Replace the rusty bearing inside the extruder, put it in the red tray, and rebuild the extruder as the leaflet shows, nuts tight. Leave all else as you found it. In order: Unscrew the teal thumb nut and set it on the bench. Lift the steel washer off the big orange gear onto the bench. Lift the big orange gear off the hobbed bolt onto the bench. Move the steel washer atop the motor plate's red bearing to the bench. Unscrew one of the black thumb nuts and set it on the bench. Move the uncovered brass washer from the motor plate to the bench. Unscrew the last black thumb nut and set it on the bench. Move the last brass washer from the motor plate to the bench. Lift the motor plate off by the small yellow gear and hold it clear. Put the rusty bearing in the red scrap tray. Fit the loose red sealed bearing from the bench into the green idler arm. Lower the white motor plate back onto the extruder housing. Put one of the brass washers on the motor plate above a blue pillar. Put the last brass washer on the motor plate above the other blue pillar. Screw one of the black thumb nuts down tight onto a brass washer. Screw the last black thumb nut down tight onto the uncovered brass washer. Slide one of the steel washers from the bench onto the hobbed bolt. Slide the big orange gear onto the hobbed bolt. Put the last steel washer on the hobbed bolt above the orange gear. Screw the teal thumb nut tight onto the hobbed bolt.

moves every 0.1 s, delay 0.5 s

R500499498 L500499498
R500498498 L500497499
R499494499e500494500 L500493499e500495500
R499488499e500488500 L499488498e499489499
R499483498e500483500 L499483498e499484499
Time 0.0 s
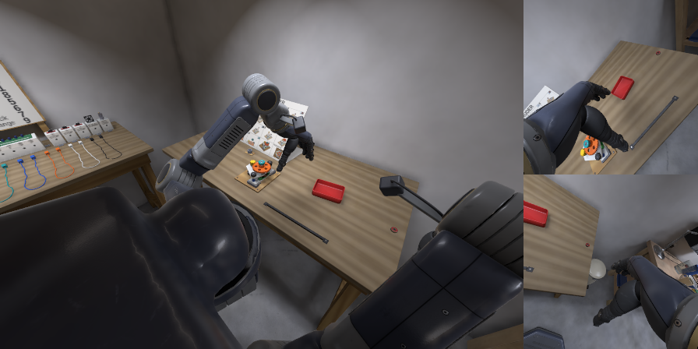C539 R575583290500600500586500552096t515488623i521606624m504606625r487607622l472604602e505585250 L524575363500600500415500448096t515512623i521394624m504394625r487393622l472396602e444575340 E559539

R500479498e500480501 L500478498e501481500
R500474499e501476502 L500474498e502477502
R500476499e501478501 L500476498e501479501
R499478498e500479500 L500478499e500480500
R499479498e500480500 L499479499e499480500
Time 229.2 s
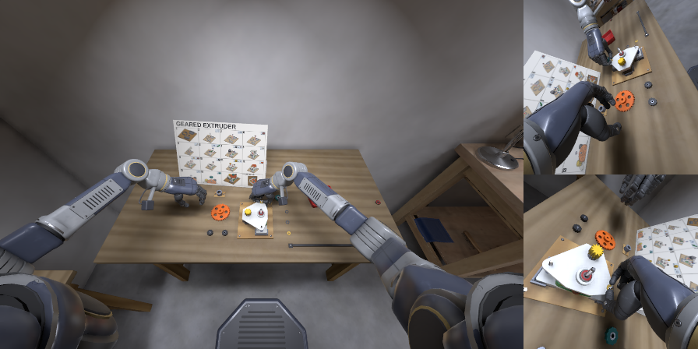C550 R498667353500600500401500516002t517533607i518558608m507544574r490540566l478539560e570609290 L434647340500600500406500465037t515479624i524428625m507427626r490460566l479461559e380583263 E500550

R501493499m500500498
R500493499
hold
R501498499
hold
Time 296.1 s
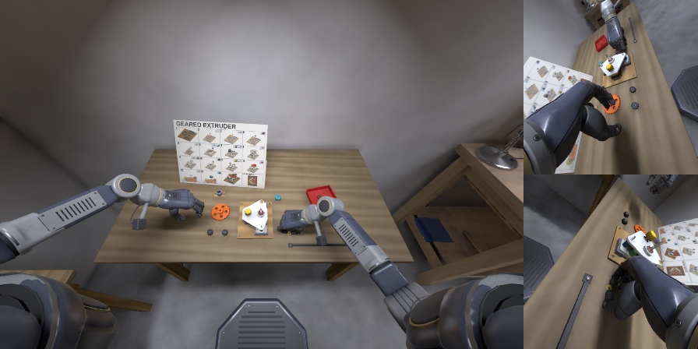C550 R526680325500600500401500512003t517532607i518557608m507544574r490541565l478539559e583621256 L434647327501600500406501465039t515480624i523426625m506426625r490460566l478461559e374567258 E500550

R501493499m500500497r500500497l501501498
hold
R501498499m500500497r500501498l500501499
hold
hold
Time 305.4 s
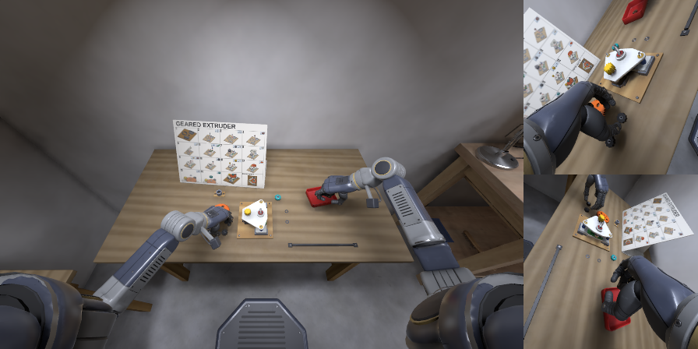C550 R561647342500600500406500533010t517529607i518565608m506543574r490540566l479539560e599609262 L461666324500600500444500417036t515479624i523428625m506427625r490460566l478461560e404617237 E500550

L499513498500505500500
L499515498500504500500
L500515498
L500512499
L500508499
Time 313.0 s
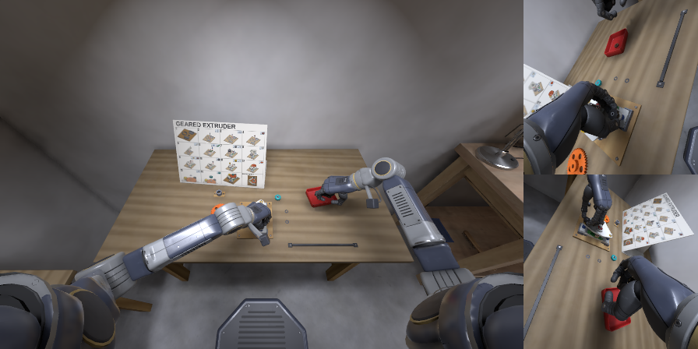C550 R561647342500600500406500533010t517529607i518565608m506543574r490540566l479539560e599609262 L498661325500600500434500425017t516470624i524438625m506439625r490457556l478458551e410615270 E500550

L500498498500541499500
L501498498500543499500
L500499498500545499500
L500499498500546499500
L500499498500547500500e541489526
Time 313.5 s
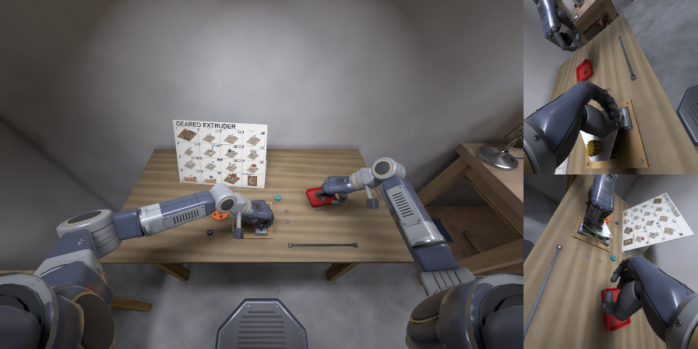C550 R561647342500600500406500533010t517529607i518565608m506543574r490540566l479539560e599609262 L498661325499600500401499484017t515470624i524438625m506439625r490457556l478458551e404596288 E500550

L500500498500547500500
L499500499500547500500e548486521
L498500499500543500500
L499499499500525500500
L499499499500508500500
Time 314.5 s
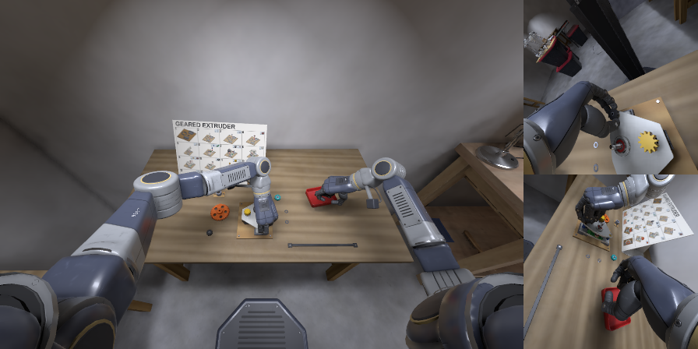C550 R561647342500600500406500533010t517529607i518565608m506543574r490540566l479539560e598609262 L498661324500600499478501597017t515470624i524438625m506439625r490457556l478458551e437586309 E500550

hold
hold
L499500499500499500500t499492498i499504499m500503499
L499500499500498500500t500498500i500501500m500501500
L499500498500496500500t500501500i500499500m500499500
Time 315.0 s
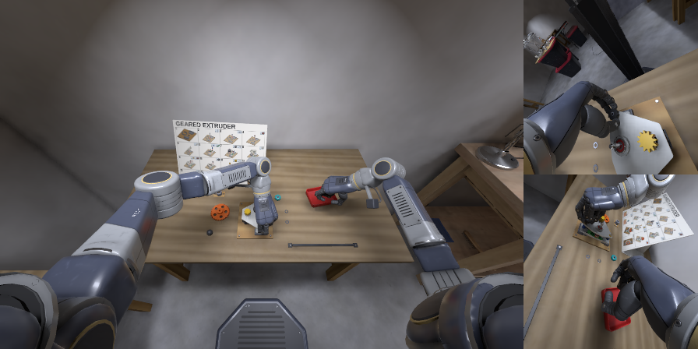C550 R561647342500600500406500533010t517529607i518565608m506543574r490540566l479539560e599609262 L498661324500600500478500598017t515470624i524438625m506439625r490457556l478458551e438586309 E500550

L500499498501491500500t500502500i500498500m500498500
L500498499501474500500t500503500i500496500m500496500e473504493
L499496499500457500500t500504500i500495500m500495500
L498496498500449500500t500504500i500495500m500494500r500500503l500500503e450512478
L499498498500448499500t500502500r500501504l500501504e453511474
L500499499500449499500r500502507l501503506
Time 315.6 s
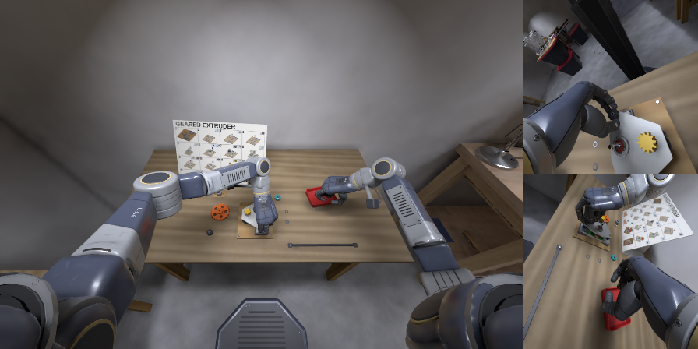C550 R561647342500600500406500533010t517529607i518565608m506543574r490540566l479539560e599609262 L498661324500600499475500597019t515472624i524437625m506438625r490457556l478458551e437587309 E500550

L501499499500450500500l500502503
L501499499500454500500r500500503e475508477
L501498500500459500500r500500502l500500502e484513477
L500499500500461500500r500500502
L499500500500460500500e499526474
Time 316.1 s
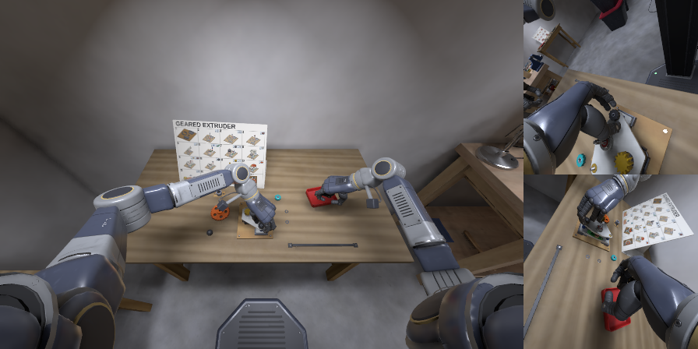C550 R561647342500600500406500533010t517529607i518565608m506543574r490540566l479539560e599609262 L498660324499600500415500552031t515477624i524431625m506431625r490457559l478458553e416591299 E500550

L499500501500460500500r500501501l501500501
L499499501501457500500
L498500500501453501500
L497501499500450501500l500501501
L498501498500448501500e550531472
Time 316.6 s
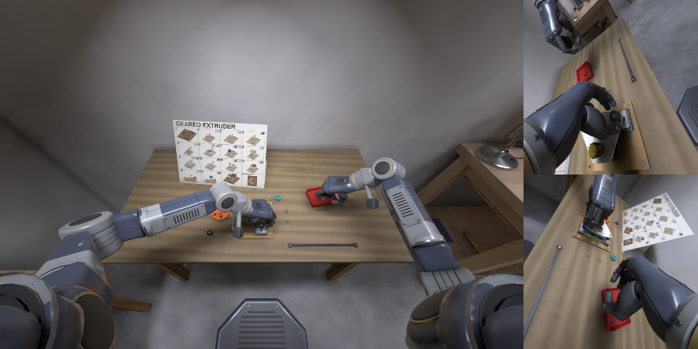C550 R561647342500600500406500533010t517529607i518565608m506543574r490540566l479539560e599609262 L498660324499600500404499471032t515477624i524430625m506430625r490459565l478460558e404598286 E500550

L498502498500449501500
L498505498500451502500e541508508
L498506498500459502500e531500522
L499503499500477501500
hold
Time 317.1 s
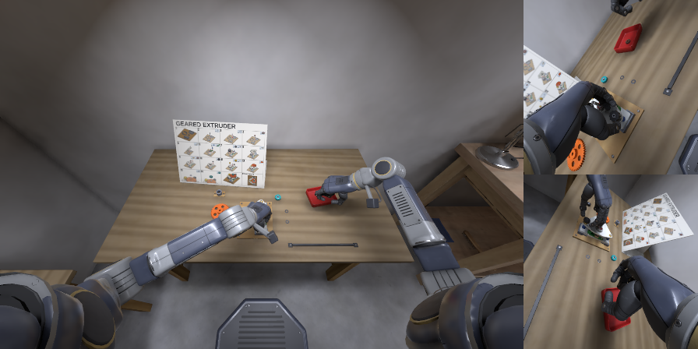C550 R561647342500600500406500533010t517529607i518565608m506543574r490540566l479539560e599609262 L498659325501600500458500409032t515477624i524430625m506430625r490460566l479461559e417620266 E500550

L498500498
hold
hold
Lt500498500i500502500m500502500
L499500500500501500500t500495500i500505500m500505500
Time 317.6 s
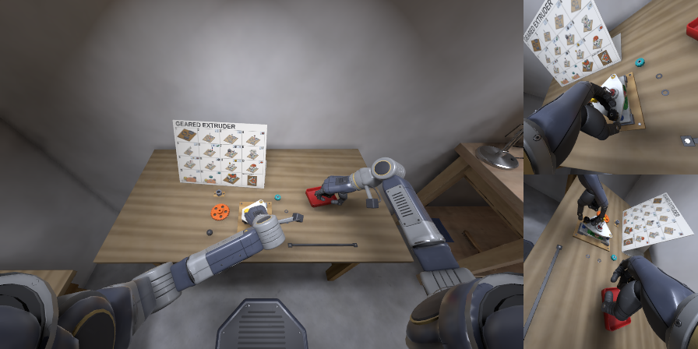C550 R561647342500600500406500533010t517529607i518565608m506543574r490540566l479539560e599609262 L498661325500600500533500406032t515477624i524430625m506430625r490460566l479461560e435624267 E500550

Lm500505500
L499500499500502500500t500495500i500505500m500505500
L499499498500502500500t500496500i500505500m500505500
L499499499500502500500t500501500i500505500m500505500
L499499499500504500500t500499500i500501500m500501500
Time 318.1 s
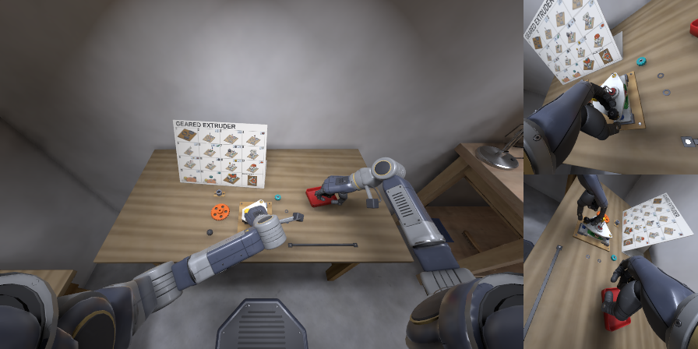C550 R561647342500600500406500533010t517529607i518565608m506543574r490540566l479539560e599609262 L498661325500600500534500406031t515476624i524431625m506430625r490460566l479461560e436624268 E500550

L499499499500509500500t501493498i499501499m500502498l500500499
L499499499500523500500t501488497i499503499m500503498r500500497l501500497e484502485
L499499499500538500500t500491498e473500482
L499498500500546499500i500504499r500500497l501499497e463492493
L499498500500550499500t500491498i500505499m500504499r500500497l501500497
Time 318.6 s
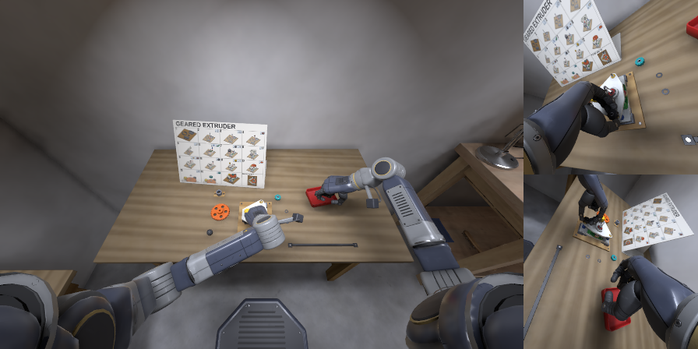C550 R561647342500600500406500533010t517529607i518565608m506543574r490540566l479539560e599609262 L498661325500600500531500405020t515472625i524438626m506437626r490460566l479461560e435625267 E500550

L499499500500550500500t500490497i499505498m500505498r500500497l500500498e453469528
L500499499500549500500t500489497i499506498m500506498r500500497l500500498
L500499499500546499500r500500497l500500498
L500499499499542499500t499489497l500499498
L500498499500540500500r499499498l500499498
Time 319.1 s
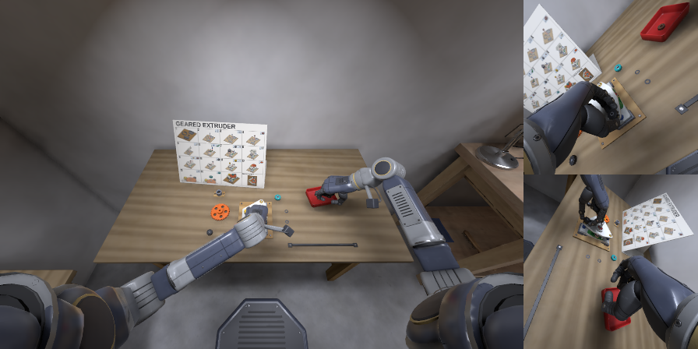C550 R561647342500600500406500533010t517529607i518565608m506543574r490540566l479539560e599609262 L498661325500600499479499402018t516470624i524438626m506437625r490460563l479461557e424624262 E500550

L501498499500540500500
L501498500500540499500
L501498500500542499500r500499499l500499499
L500499498500547499500
L500499498499551499500
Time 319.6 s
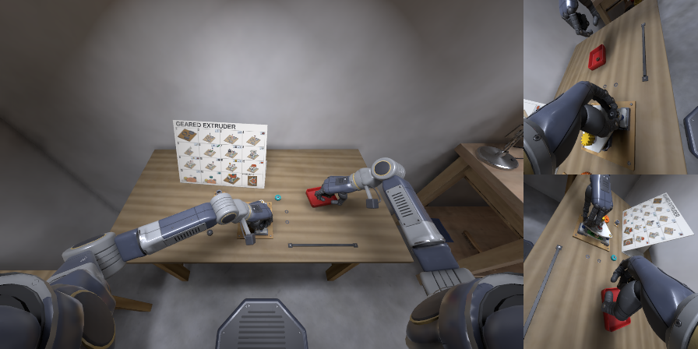C550 R561647342500600500406500533010t517529607i518565608m506543574r490540566l479539560e599609262 L498662324499600500410499456017t516470624i524438625m506438625r491460558l479461553e404603281 E500550

L500499498499553499500r500498499l500499500e545488530
L500499499500553500500
L499500499501552500500
L499500499500543500500e545487516
L499499499500523500500
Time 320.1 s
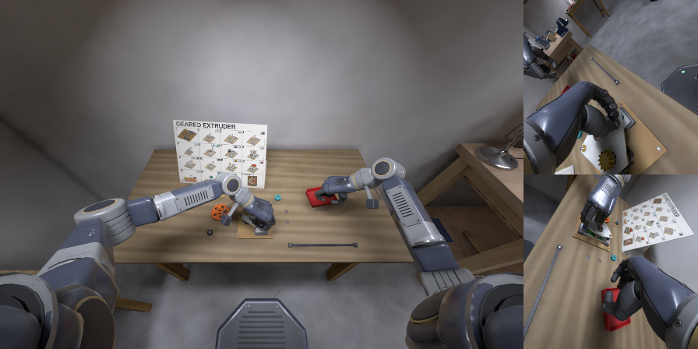C550 R561647342500600500406500533010t517529607i518565608m506543574r490540566l479539560e599609262 L498662325499600500406499534017t515470624i524438625m506438625r490459557l478459551e412594295 E500550

L499499499500507500500
hold
hold
hold
L499500499501499500500t500491498i499504499m500505498
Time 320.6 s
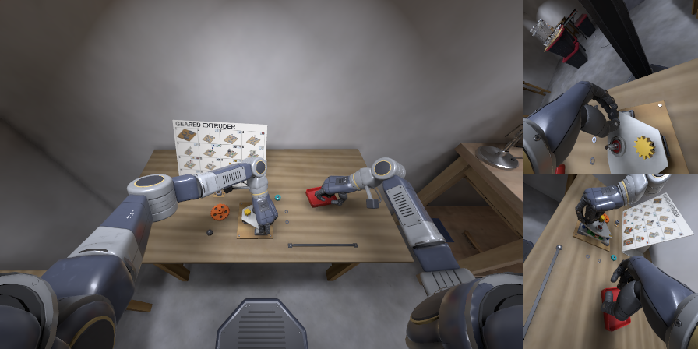C550 R561647342500600500406500533010t517529607i518565608m506543574r490540566l479539560e599609262 L498661324500600500472500596017t515470624i524438625m506438625r490457556l478458551e436587308 E500550

L499500499501498500500t500496499i500502499m500502499
L499499499500496500500t500501500i500499500m500499500
L499499499500491500500t500502500i500498500m500498500
L499498498500474500500t500503500i500497500m500497500
L499496498500456500500t500504500i500496500m500496500e456511484
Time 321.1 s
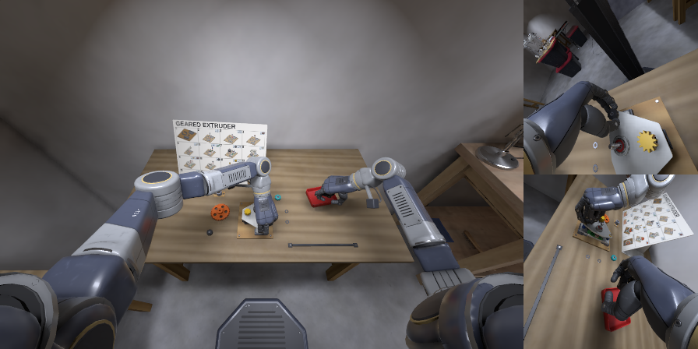C550 R561647342500600500406500533010t517529607i518565608m506543574r490540566l479539560e599609262 L498661324500600499478501598017t515470624i524438625m506438625r490457556l478458551e438586309 E500550

L499496499500449500500t500505500i500494500m500494500r500501504l501502502e450511478
L499498498501448500500t500503500m500496500l500501503e454512474
L500498498501449500500t500501500r500502507l501502505
L501498499500450500500l500501504e466506474
L501499500500453499500r500500503l500500502e476510475
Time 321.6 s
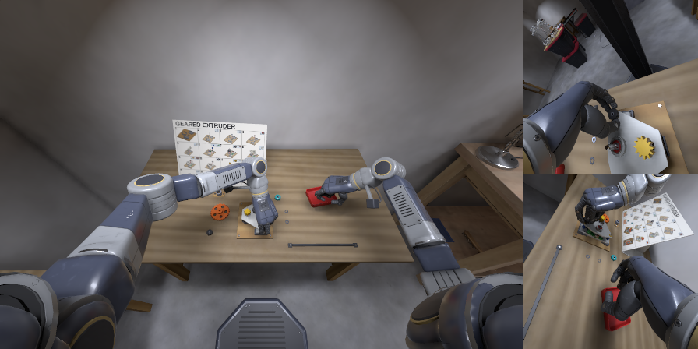C550 R561647342500600500406500533010t517529607i518565608m506543574r490540566l479539560e599609262 L498661324499600500458500591022t515473624i524436625m506435626r490457556l478458551e432588307 E500550

L501499500500457499500r500500502l500500502e485518473
L501499500500459500500r500500502
L500499500500459500500e502528471
L499500501500458500500l500500501
L498500501500455500500
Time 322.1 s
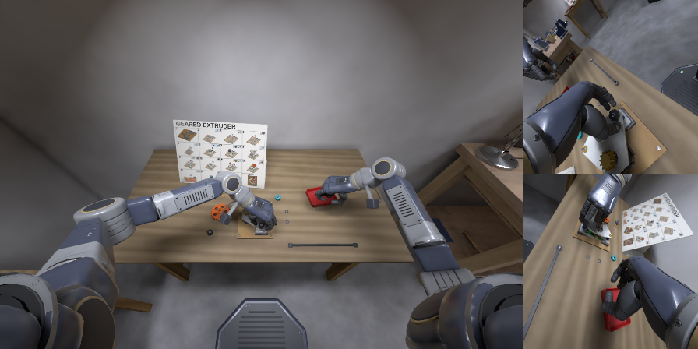C550 R561647342500600500406500533010t517529607i518565608m506543574r490540566l479539560e599609262 L498660324499600500401499516032t515477624i524430625m506430626r490459563l479460556e409594293 E500550

L497501500501452501500r500501501l501500501
L497501498501449501500
L498501498500447501500e550528477
L498503497499449502500
L498506498499453502500e537504516
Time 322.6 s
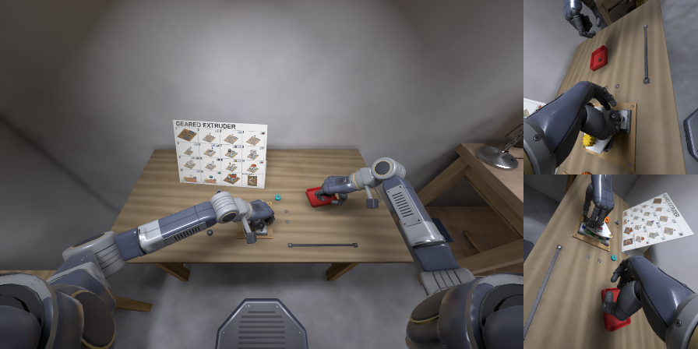C550 R561647342500600500406500533010t517529607i518565608m506543574r490540566l479539560e599609262 L499660325500600499419500441032t515477624i524430625m506430626r490459565l478460558e406608277 E500550

L498505498500463501500e526498523
L499502499501480501500
hold
hold
hold
